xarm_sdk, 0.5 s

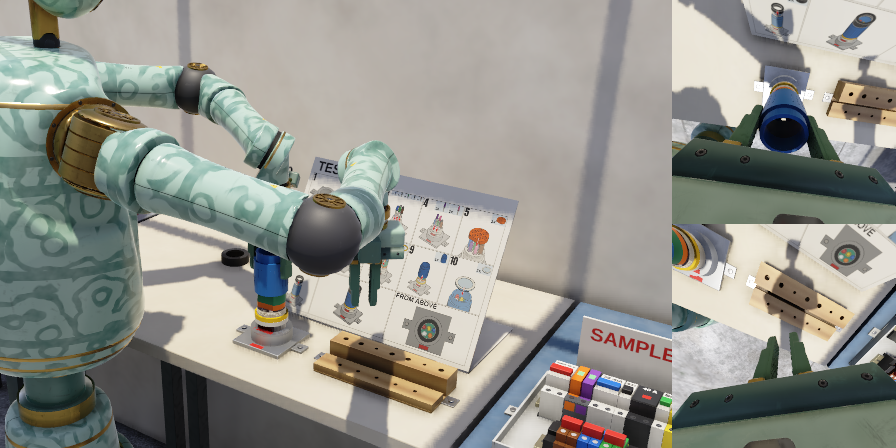R 417 -300 156, 0 0 -100, 90 -43 -1, 17. L 358 -102 145, 0 1 -100, 36 -93 0, 58. Base. Camera -263 -1272 748, 50 78 -37, 84 -53 2
right.set_servo_cartesian([416.6, -299.9, 156.1, -179.7, -0.1, 64.4])
right.set_gripper_position(130)
left.set_servo_cartesian([357.7, -102.0, 144.6, -179.8, -0.3, 21.2])
left.set_gripper_position(447)
base.move(0.0, 0.0, 0.0)

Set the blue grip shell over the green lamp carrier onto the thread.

right.set_servo_cartesian([416.5, -299.8, 156.1, -179.7, -0.1, 64.4])
left.set_servo_cartesian([357.6, -102.0, 129.1, -179.8, -0.4, 21.2])
left.set_gripper_position(379)
base.move(0.0, -0.1, 0.0)
